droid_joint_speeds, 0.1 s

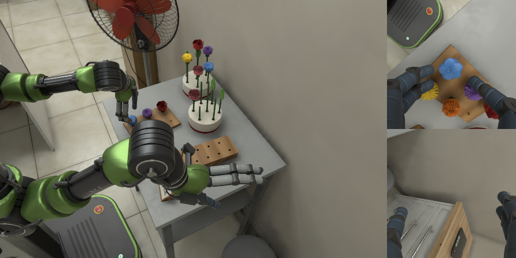R joints 29 -12 138 0 -106 0, 446 -422 1067, 76 -42 -49, 43 -24 87, 126, tips 0 -75 146, 12 74 147, -12 74 147. L joints -30 -9 109 -37 -85 -111, 414 101 860, 0 0 -100, 76 65 0, 50, tips 0 34 145, 12 -33 147, -12 -33 146. Torso joints 698. Base. Camera 213 -594 1606, 36 52 -77, 83 -55 2

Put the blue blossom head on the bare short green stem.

[0.00, 0.00, 0.00, 0.00, 0.00, 0.00, 0.00, 0.000, 0.000, 0.000, 0.000, 0.000, 0.000, 0.000, 0.000, 0.000, 0.00, 0.00, 0.00, 0.00, 0.00, 0.00, 0.60, 0.000, 0.000, 0.000, 0.000, 0.000, 0.000, 0.000, 0.000, 0.000, 0.000, 0.000, 0.000, 0.00]
